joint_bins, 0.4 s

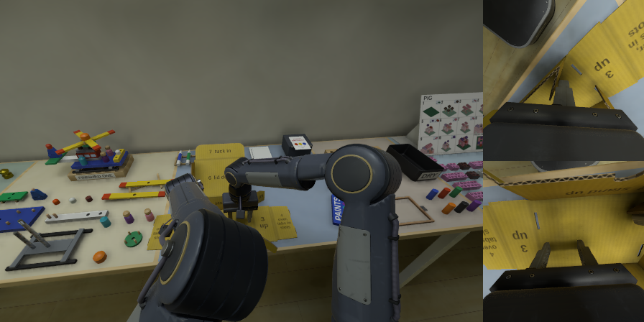R joints -14 42 12 90 -31 60 42, 486 -54 15, 1 0 -100, 0 100 0, 54. L joints -69 59 -76 106 -130 -60 105, 438 72 25, 7 -11 -99, 79 62 -2, 0. Torso joints 346. Base. Camera 57 -10 613, 78 -9 -62, -11 -99 0

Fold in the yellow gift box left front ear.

128 128 128 128 128 128 128 125 126 138 124 122 131 104 176 0 128 128 128 128
